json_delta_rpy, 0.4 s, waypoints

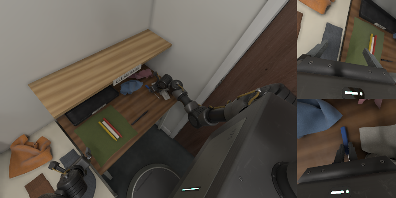R 584 -415 17, 46 -4 -88, -10 -100 0, 14. L 493 232 119, 58 -21 -79, 0 -97 26, 110. Camera 224 172 868, 30 -49 -82, -73 -67 13

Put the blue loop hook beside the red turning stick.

{"right": {"position": {"x": -6.8, "y": 7.3, "z": 30.0}, "rotation": {"roll": -0.1, "pitch": 0.1, "yaw": 0.0}, "grip": 0.06}, "left": {"position": {"x": 0.0, "y": -0.2, "z": 0.2}}}
